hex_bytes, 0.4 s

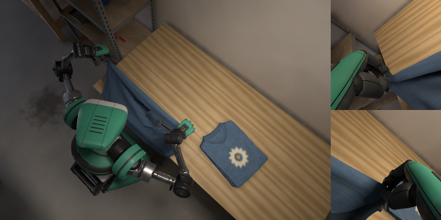R 95 1047 231, 0 100 0, 67 0 74, 0, tips 16 45 122, 20 59 126, 3 58 126, -12 51 121, -28 53 109. L -337 1007 632, 0 100 -1, -67 -1 -75, 0, tips 16 -49 121, 22 -60 126, 4 -56 124, -13 -53 121, -28 -55 109. Base. Camera 2077, 0 95 31, 100 0 0

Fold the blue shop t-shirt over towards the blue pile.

800800800800800800FE6800800800800800800800800800800800800800800800800800800800800800FFF8008008008008008008008008008008008008008008008437FA802
